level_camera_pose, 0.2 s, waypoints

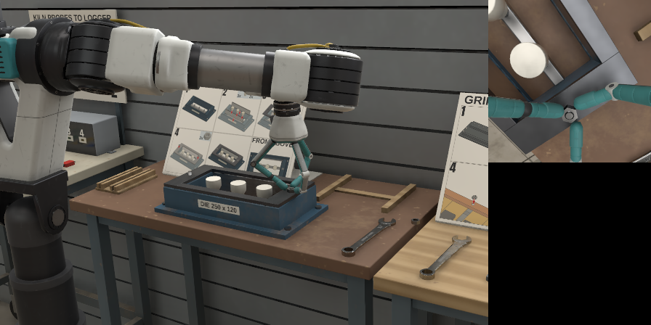R 74 563 1474, 1 100 0, 98 -1 -19, 20, tips 0 -14 164, 18 2 167, -10 14 168. Base. Camera 1467, -2 30 95, 100 6 0
R518641618501600500598499481020t500500500i500500500m500500500 B500500500

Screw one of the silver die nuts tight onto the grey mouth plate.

R518641619501600500598499481029t500493502i501507500m493498500
